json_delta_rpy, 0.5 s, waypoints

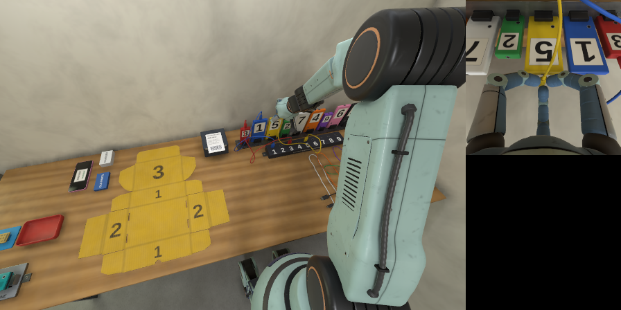R 594 -157 953, 58 0 -81, 41 86 29, 10, tips 0 -14 133, 11 8 133, -10 6 131. Base. Camera 43 192 1509, 56 -14 -82, -24 -97 0

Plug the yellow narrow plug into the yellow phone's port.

{"arm": {"position": {"x": -3.6, "y": -0.5, "z": -13.0}, "rotation": {"roll": -0.1, "pitch": 1.6, "yaw": 0.0}, "grip": 0.06, "thumb": {"thumb_x": 0.0, "thumb_y": 0.7, "thumb_z": -0.1}, "index": {"index_x": -1.1, "index_y": -3.0, "index_z": -1.5}, "middle": {"middle_x": -1.0, "middle_y": 1.0, "middle_z": 1.0}}, "base": {"forward": 0.0, "left": 0.5, "turn_left": 0.0}}
